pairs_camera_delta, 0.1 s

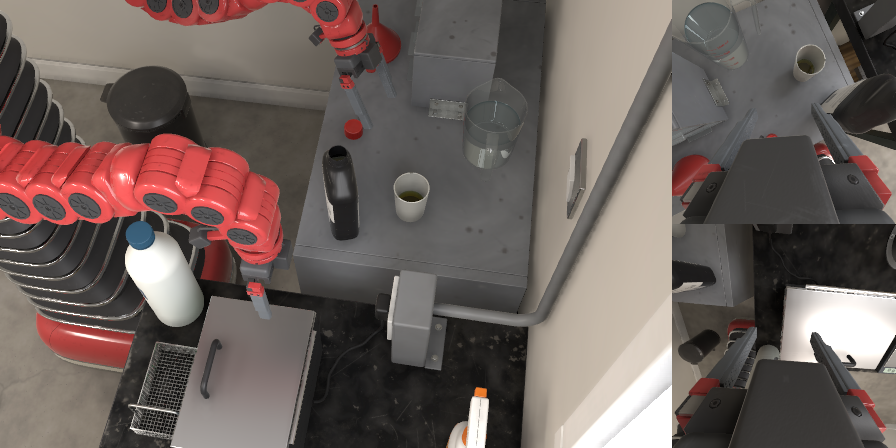R -99 94 1190, 5 48 88, -18 87 -46, 80. L 80 -219 1458, 37 68 63, -52 71 -47, 80. Camera 1351, -5 -48 -88

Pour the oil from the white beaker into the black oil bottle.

R: position x=+0 y=+0 z=+0 rotation rx=+0.0 ry=+0.0 rz=+0.0 | L: position x=+19 y=+44 z=+1 rotation rx=-4.2 ry=+10.9 rz=+1.9
